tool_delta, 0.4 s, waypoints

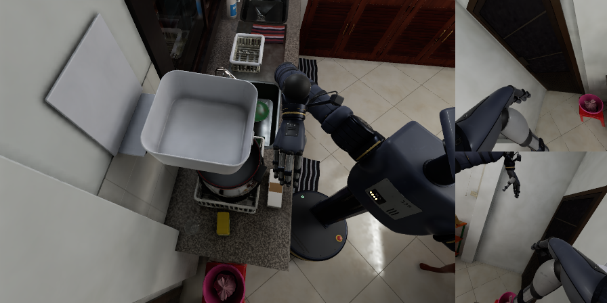R 162 597 218, 10 85 -51, -32 -46 -83, 96, tips 16 -10 124, 21 104 125, 4 103 125, -12 104 122, -28 102 103. L 274 444 -266, 0 100 0, 81 0 58, 96, tips 15 12 123, 21 -106 124, 4 -106 125, -13 -107 122, -28 -104 102. Camera 2105, -4 91 42, 100 4 0

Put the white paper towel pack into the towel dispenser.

R522494614511531488499t499501500i500499500m500500500r500500500l500501500 L500500500
